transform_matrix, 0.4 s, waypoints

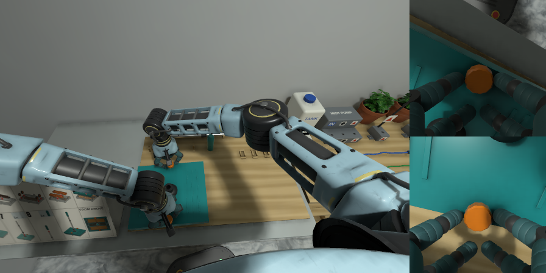R 496 27 86, 0 0 -100, -10 100 0, 30, tips 18 -23 130, 19 23 131, -19 11 128, -19 -8 127. L 298 66 86, 0 0 -100, -28 96 0, 29, tips 19 24 130, 19 -22 131, -19 -9 127, -19 10 127. Base. Camera 127 -20 685, 59 -16 -79, -26 -97 0
right matrix: -0.995 -0.096 -0.002 0.496 -0.096 0.995 0.002 0.027 0.002 0.002 -1.000 0.086; gripper: 0.030; thumb: 0.018 -0.023 0.130; index: 0.019 0.023 0.131; middle: -0.019 0.011 0.128; ring: -0.019 -0.008 0.127
left matrix: -0.959 -0.283 0.000 0.298 -0.283 0.959 -0.005 0.066 0.001 -0.005 -1.000 0.086; gripper: 0.029; thumb: 0.019 0.024 0.130; index: 0.019 -0.022 0.131; middle: -0.019 -0.009 0.127; ring: -0.019 0.010 0.127
base: 0.000 0.000 0.000

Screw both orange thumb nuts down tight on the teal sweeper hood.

right matrix: -0.452 -0.892 -0.005 0.486 -0.892 0.452 0.006 0.042 -0.003 0.008 -1.000 0.086; gripper: 0.034; thumb: 0.018 -0.025 0.130; index: 0.019 0.025 0.131; middle: -0.019 0.023 0.131; ring: -0.019 -0.025 0.131
left matrix: -0.273 -0.962 0.003 0.285 -0.962 0.273 -0.003 0.078 0.002 -0.004 -1.000 0.086; gripper: 0.034; thumb: 0.019 0.025 0.132; index: 0.019 -0.025 0.131; middle: -0.019 -0.024 0.131; ring: -0.019 0.024 0.131
